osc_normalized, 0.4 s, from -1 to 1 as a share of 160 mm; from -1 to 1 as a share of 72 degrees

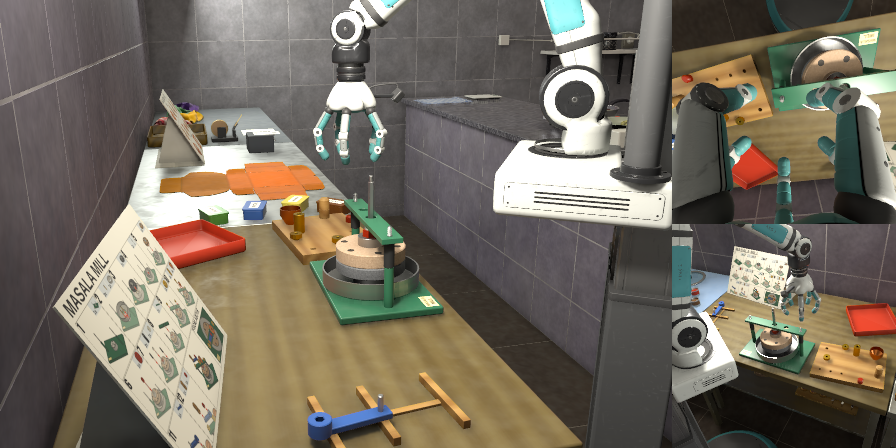R 489 45 1117, -1 0 -100, 46 89 0, 98, tips 0 -62 147, 51 -17 147, 32 45 147, -33 45 147, -51 -16 147. Base. Camera 12 1288 1375, 37 -88 -30, -93 -38 -1

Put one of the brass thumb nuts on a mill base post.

[0.264, -0.333, -0.217, 0.002, -0.003, 0.218, 0.16, 0.000, 0.074, 0.000, -0.079, 0.026, 0.000, -0.050, -0.072, 0.001, 0.051, -0.071, 0.001, 0.075, 0.028, 0.001, 0.000, 0.000, 0.000]
